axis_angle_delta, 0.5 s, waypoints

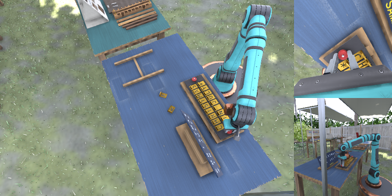R 543 356 901, 0 0 -100, 78 -62 0, 28. Base. Camera 1034 403 1918, -22 -44 -87, -80 59 -10

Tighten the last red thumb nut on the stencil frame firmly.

position: 0.0 0.0 0.0; rotation: -0.01 0.00 1.00 32.1; gripper: 4.3
base: 0.0 0.0 0.0
